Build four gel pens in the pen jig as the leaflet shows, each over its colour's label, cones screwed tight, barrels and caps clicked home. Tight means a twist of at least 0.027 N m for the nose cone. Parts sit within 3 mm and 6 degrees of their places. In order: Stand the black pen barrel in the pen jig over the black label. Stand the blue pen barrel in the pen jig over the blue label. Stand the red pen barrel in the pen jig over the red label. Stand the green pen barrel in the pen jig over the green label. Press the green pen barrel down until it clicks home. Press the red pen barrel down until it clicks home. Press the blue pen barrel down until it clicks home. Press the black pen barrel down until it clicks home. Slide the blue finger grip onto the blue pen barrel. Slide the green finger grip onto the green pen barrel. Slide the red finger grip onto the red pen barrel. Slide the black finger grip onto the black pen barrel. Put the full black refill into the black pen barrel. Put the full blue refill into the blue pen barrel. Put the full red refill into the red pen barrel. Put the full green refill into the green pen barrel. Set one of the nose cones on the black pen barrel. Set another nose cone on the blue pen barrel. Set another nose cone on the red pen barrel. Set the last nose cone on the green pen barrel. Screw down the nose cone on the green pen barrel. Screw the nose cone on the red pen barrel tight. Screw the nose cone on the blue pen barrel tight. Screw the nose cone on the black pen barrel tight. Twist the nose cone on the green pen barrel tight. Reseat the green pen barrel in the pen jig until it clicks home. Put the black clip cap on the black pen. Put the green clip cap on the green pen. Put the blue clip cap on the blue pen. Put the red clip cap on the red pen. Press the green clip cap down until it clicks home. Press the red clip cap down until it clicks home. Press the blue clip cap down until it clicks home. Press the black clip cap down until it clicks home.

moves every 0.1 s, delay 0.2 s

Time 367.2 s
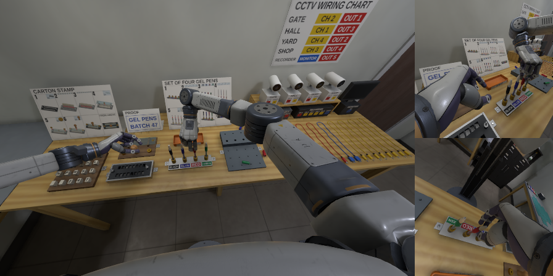C549 R484635351499600499515499401017t515531624i524563625m506563626r490540566l479539560e534572321 L424625342572568511486530406010t515471624i515436625m507456574r490460566l479461560e361558250 E493549

hold
hold
R500500501501500499500
hold
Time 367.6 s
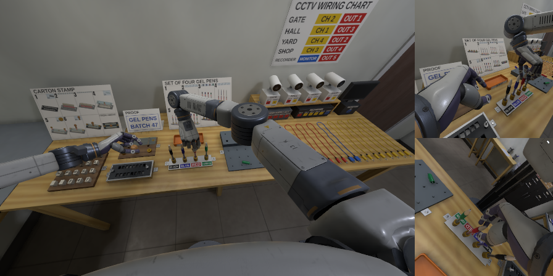C549 R484634351499600499540500408017t515531624i524563625m506563626r490540566l479539560e528571320 L424625342572568511486530406010t515471624i515436625m507456574r490460566l479461560e361558250 E493549

R499500500t500504500i500496500m500496500
Rt500505500i500495500m500494500
Rt500505500i500495500m500494500
Rt500505500i500495500m500494500
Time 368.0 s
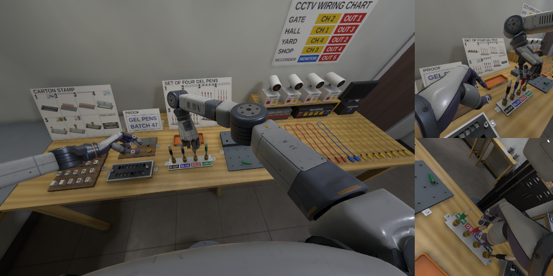C549 R484634351500600500540500408010t515534624i524559625m506560626r490540566l479539560e528571320 L424625342572568511486530406010t515471624i515436625m507456574r490460566l479461560e361558250 E493549

Rt500505500i500495500m500494500
Rt501500500m500499499
Rt501505498i499498499m500498498r500500499l500500499
Rt501510496i498496498m500496497r500500497l500501498
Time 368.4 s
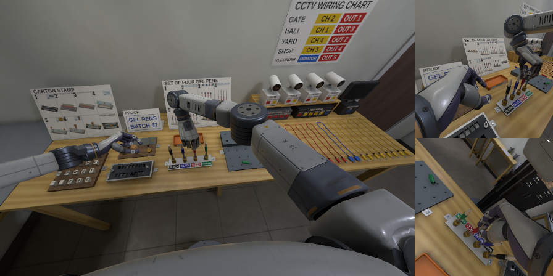C549 R484634351500600500540500408004t514536625i525556626m506555626r490540566l479539560e528571320 L424625342572568511486530406010t515471624i515436625m507456574r490460566l479461560e361558250 E493549

R500500501500501500500l501500497
R500500500500518500500r500500497l501501497e511498504
R501500500500539500500t501508498r500500497
R502500501500553500500r500500497l501501498
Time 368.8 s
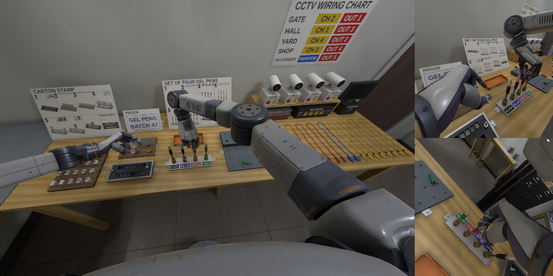C549 R484634351500600500538500407003t514538624i524556626m506556625r490540563l479539557e528571320 L424625342572568511486530406010t515471624i515436625m507456574r490460566l479461560e361558250 E493549

R502500501500557501500t502509497i499495498m500495498r500500497l500500498
R501500500500559501500t502511497i499494498l500500498e568507506
R501500500500558501500t502511496m500494497r500501497l500500498
R501500500500558501500l500501498
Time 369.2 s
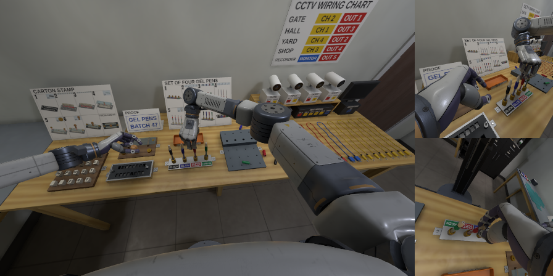C549 R484634351500600500457501410003t514538624i524556626m506556626r490540560l479540554e551574324 L424625342572568511486530406010t515471624i515436625m507456574r490460566l479461560e361558249 E493549

R501500499500558501500r500501498l500501498e561498493
R501499499500555501500r500501498
R500499499500550501500e538475495
R499499499501544501500e523458499
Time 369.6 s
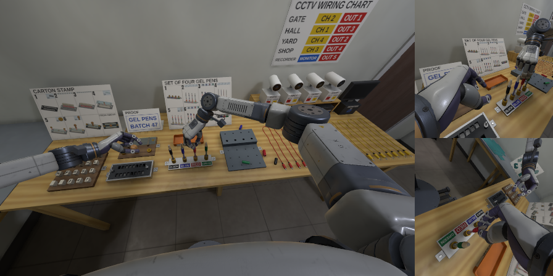C549 R484634351501600500406501467003t514538624i524556626m507556625r490542557l478541552e575573322 L424625342572568511486530406010t515471624i515436625m507456574r490460566l479461560e361558250 E493549

R500499499501536501500t502510497r499501499l500501499e509449502
R500499499500529501500
R500500500500525501500e493462501
R500500500500525500500e488464501
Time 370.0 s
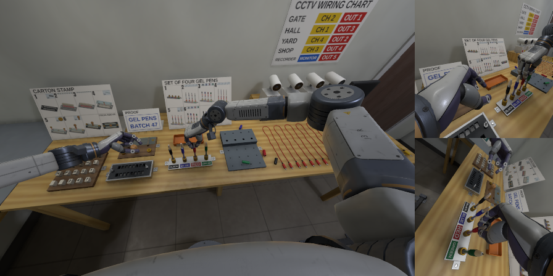C549 R485634351500600500402500519003t515538624i524556626m507555625r490542556l478542551e580556322 L424625342572568511486530406010t515471624i515436625m507456574r490460566l479461560e361558250 E493549

R500499499500525500500
R500500499499527500500t501508498i499495498m499496499
R500500499500528500500t501507498
R500500500500529500500t502509497
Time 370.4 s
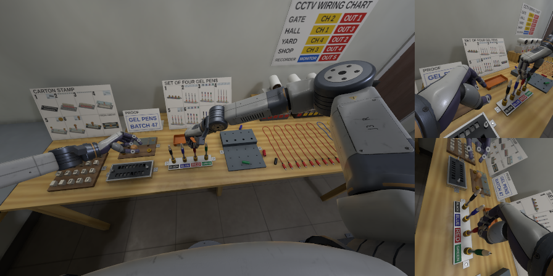C549 R485634350500600500414500552003t514537624i524556626m506555625r489543556l478542550e577547322 L424625342572568511486530406010t515471624i515436625m507456574r490460566l479461560e361558250 E493549

R499499500500535500500t502510497i498495498m500496498e493515503
R499499500500547500500t502511497i498494498m500495498
R498500500501555500500t501507498i498495498m500497498e467516508
R498500500501558500500t501508497i498494498e457512508
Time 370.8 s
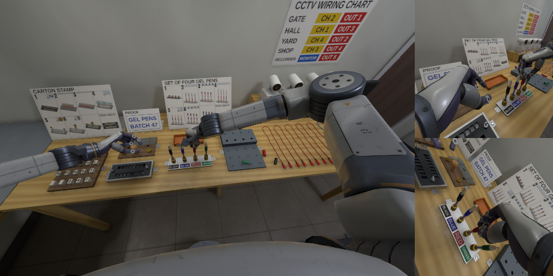C549 R484634350500600499450501587002t515538624i524556626m506555625r489543556l478542550e574554323 L424624342572568511486530406010t515471624i515436625m507456574r490460566l479461560e361558249 E493549

R499499500500557500500t502510497m500496498
R499500500500558500500t502511496i499494498
R499500500500558499500e451518499
R499500500499558499500
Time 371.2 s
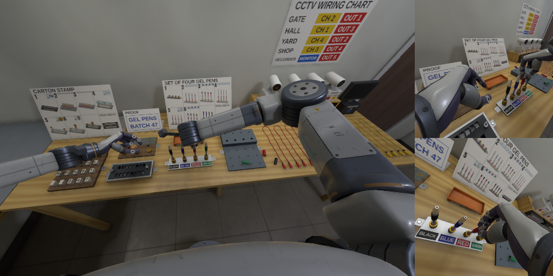C549 R484634350499600500528500596003t514537624i524556626m506555625r489543556l478542550e557561325 L424625342572568511486530406010t515471624i515436625m507456574r490460566l479461560e361558250 E493549

R499499500499543499500
R500500500499522499500
R500499500500506500500
hold
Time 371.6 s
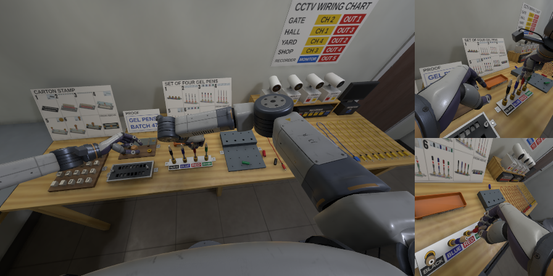C549 R484635350500600500576500565003t514538624i524556626m506555625r489543556l478542550e545567324 L424626342572568511486530406010t515471624i515436625m507456574r490460566l479461560e361558250 E493549

hold
hold
Rt501507498i499495498m500497499
hold
